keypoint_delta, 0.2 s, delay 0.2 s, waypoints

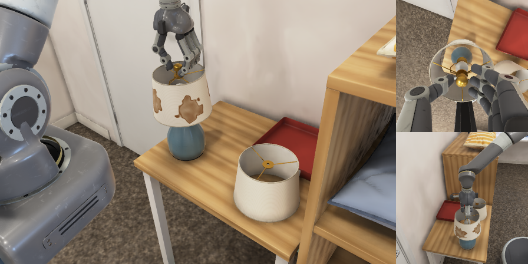R -95 448 962, 0 100 0, 90 0 -44, 36, tips 0 -31 176, 30 28 178, 0 28 178, -30 27 178. Camera 786, -4 59 80, 100 7 0

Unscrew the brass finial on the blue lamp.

R499500500520501515483501484t500500500i500500500m500501500r500499500
